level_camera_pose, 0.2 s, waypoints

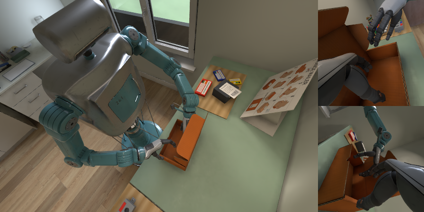R -68 755 200, 59 80 -12, 68 -41 61, 78, tips 15 0 124, 22 94 125, 4 93 125. L 22 800 294, -23 97 -8, -10 6 99, 76, tips 15 -1 125, 21 -92 126, 4 -93 125. Base. Camera 1638, -12 84 53, 99 15 0
R483689300559580488568459561078t500500500i500500500m500500500 L505700323477597492490506599076t500500500i500500500m500500500 B500500500

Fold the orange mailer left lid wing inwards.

R484689303548587490579462548079 L505693330473595485489512599078t500501500m500499500
